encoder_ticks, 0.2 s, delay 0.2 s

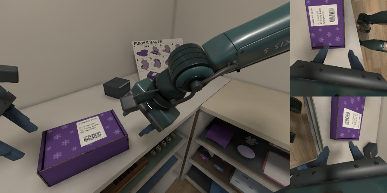R joints 156 34 -135 134 -73 33 -42, 376 -71 151, 41 38 -83, 68 47 56, 60. L joints 144 56 -124 120 -54 72 -38, 375 183 164, 9 -28 -96, -99 2 -10, 60. Torso joints 243. Base. Camera 116 -26 393, 82 -23 -52, -27 -96 0
3827,2436,508,3575,1223,2420,1574,60,3688,2687,634,3417,1429,2865,1611,60,243,0,0,2048

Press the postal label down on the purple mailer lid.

3823,2440,512,3573,1226,2431,1565,60,3712,2783,664,3396,1409,3062,1516,60,243,0,0,2048
